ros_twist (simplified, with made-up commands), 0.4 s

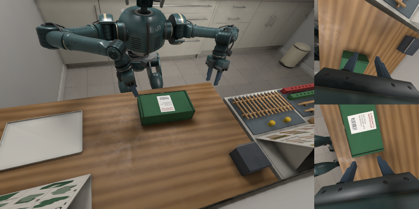R 450 -130 184, 13 30 -94, 99 -6 12, 60. L 470 274 200, 29 -3 -96, 95 12 28, 49. Base. Camera 957 -220 712, -59 25 -77, 27 96 10

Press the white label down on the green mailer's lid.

right_twist: {linear: {x: 0.014, y: -0.205, z: 0.044}, angular: {x: -0.09, y: -0.14, z: -0.05}}
right_gripper: {position: 0.060}
left_twist: {linear: {x: 0.004, y: 0.012, z: 0.003}, angular: {x: 0.01, y: 0.04, z: 0.03}}
left_gripper: {position: 0.060}
cmd_vel: {linear: {x: 0.000, y: 0.000}, angular: {z: 0.000}}
